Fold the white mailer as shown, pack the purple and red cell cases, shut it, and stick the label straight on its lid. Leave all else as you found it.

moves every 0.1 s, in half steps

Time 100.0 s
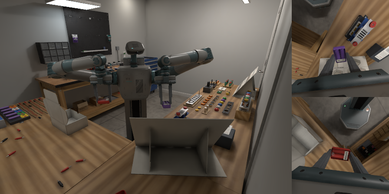C521 R424596482500600500600500504072e349547503 L525597467502593462600500504045e604530531

B490490411
B490491413
B491491416
B491491419
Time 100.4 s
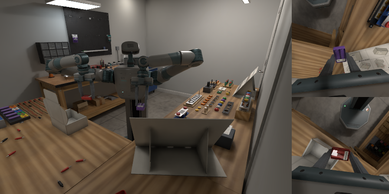C521 R392596501500600500598500479072e323547540 L486597462493593463598500480045e578530504

B491491422
B492492426
B493493431
B493493436
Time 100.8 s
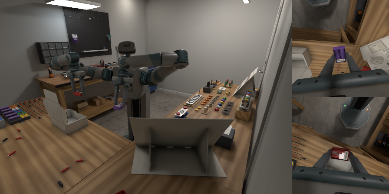C521 R369597522500600500592500460072e310547575 L453597465485593465592500460045e550530487

B494493442
B494494448
B495495454
B496496461
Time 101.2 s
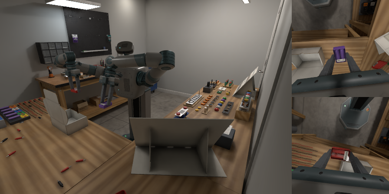C521 R356597540500600500585500447072e305547603 L430597471481593468585500447045e529530478

B497496468
B497497475
B498498483
B499499490
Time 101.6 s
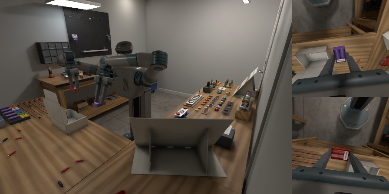C521 R351597548500600500581500442072e304547616 L421597475478593469581500442045e518530475

hold
hold
hold
L477502502
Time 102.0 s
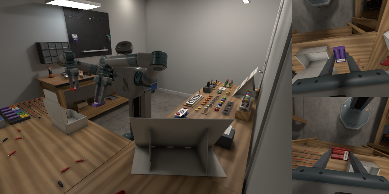C521 R351597549500600500581500441072e303547617 L420597475478593469581500442045e517530475

L450506502
L412512502
L385518499
L363524500e360500498
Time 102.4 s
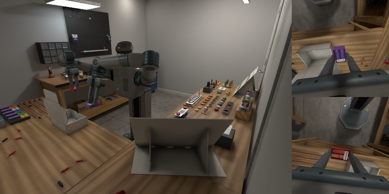C521 R351596549500600500581500441072e304547617 L410598475479593470581500442045e506529474

L352532500499502502500e352506502
L350544499e349520505
L355560499e353534505
L375588500e370552501
